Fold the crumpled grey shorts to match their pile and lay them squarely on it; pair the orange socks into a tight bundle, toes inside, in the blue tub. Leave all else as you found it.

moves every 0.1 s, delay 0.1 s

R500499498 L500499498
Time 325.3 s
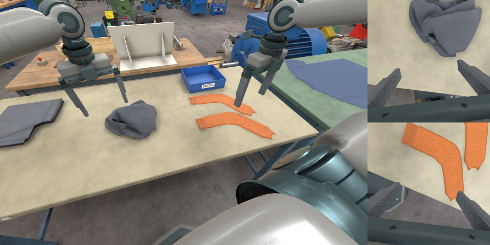C547 R560586364500600500585500553128e628503314 L426587354500600500585500553128e376531286 E468547

E510500
E534499
E568499
E599498
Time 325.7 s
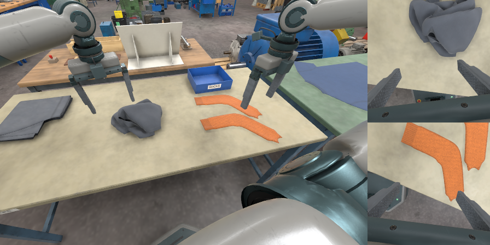C547 R582586351500600500593500537128e640503290 L448587364500600500593500538128e387531306 E478546

E620498
L499499499 E625498
E613498
E586498
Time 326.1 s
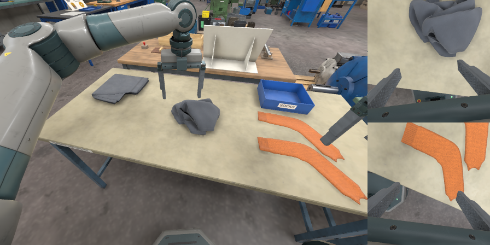C546 R626586300500600500600500492128e650503219 L512587372500600500600500492128e432531346 E504546

hold
hold
hold
hold
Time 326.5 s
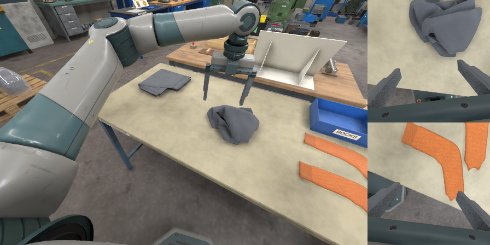C546 R636586276500600500597500475128e645503193 L536587367500600500597500475128e452531356 E514546

hold
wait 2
B501501499
B506507493
B515517484
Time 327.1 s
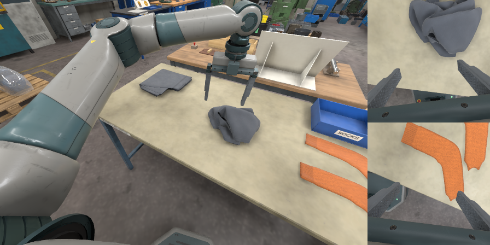C546 R635586276500600500597501475128e646503194 L536587367500600500597500475128e451531356 E514546

B524527474
B531534467
B537540461
B541544457
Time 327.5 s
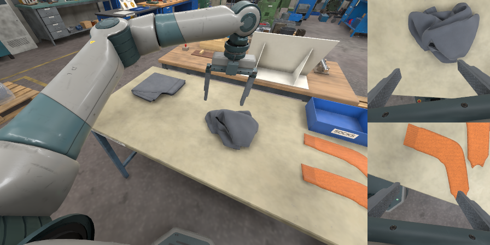C546 R636586276500600500597500475128e646503194 L536587367500600500597500475128e452531356 E514546

B542545456
R500499499 B540543458
B536538461
B530532467
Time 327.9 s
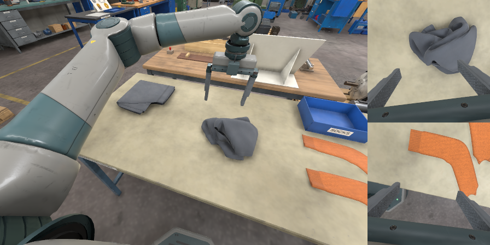C546 R636586276500600500597500475128e646503192 L536587367500600500597500475128e453531355 E514546

B522524476
B513515486
hold
hold
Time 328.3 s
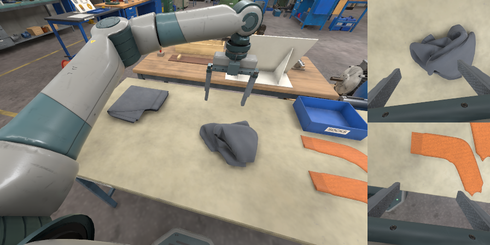C546 R636586276500600500597500475128e646503191 L536587366500600500597500475128e453531355 E514546

hold
hold
hold
hold
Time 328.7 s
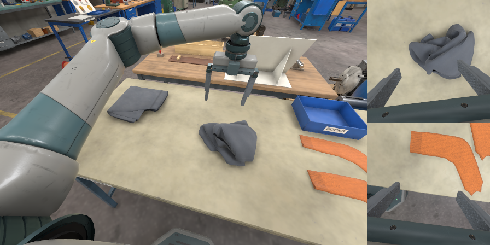C546 R636586276500600500597500475128e645503193 L536587367500600500597500475128e452531356 E514546

hold
hold
hold
E489498
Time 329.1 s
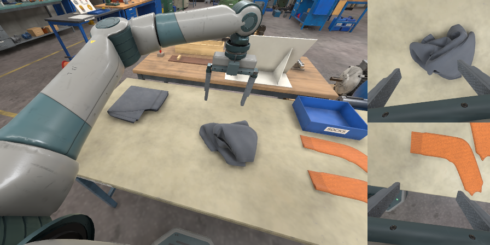C546 R636586276500600500597500475128e645503193 L536587367500600500597500475128e452531356 E514546

E468494
E448490
E444489
E459492
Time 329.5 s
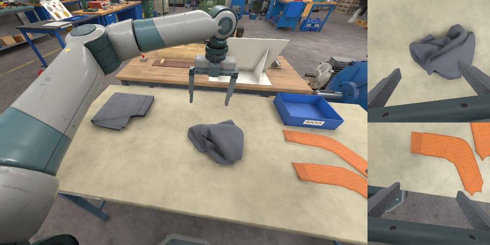C544 R626587299500600500600500492128e650504219 L512588371500600500600500492128e432531346 E504544

hold
hold
hold
hold
